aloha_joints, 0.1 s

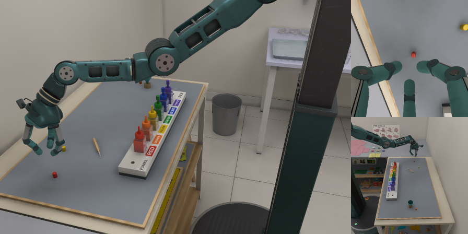R joints -34 50 43 19 -49 153, 595 386 122, 8 11 -99, -59 -80 -14, 28, tips 0 -22 153, 19 11 152, -20 12 153. Torso joints 719. Base. Camera -29 949 706, 30 -79 -54, -93 -36 -1
[-0.590, 0.871, 0.758, 0.340, -0.854, 2.677, 0.19, 0.000, -0.022, 0.153, 0.019, 0.011, 0.152, -0.020, 0.012, 0.153, 0.719, 0.000, 0.000, 0.000]

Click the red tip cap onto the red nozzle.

[-0.590, 0.868, 0.769, 0.339, -0.861, 2.680, 0.19, 0.000, -0.022, 0.153, 0.020, 0.011, 0.152, -0.020, 0.011, 0.153, 0.695, 0.000, 0.000, 0.000]
